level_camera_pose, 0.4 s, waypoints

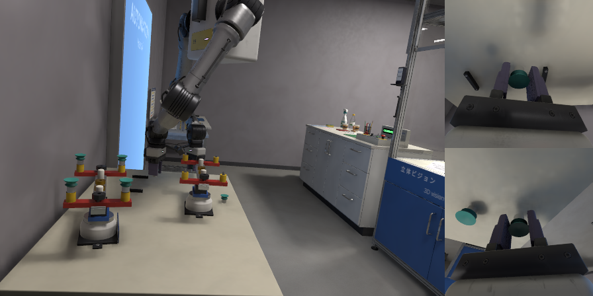R -101 390 1566, 0 100 0, -72 0 69, 30. L -243 364 1339, 0 100 0, -15 0 -99, 30. Base. Camera 439, 2 18 98, 100 -10 0
R475597642500600500428500569030 L439591585500600500485500401030 B500500500

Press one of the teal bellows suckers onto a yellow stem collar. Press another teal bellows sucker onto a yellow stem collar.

R486579611500600500428500569000 L453573557500600500485500401000
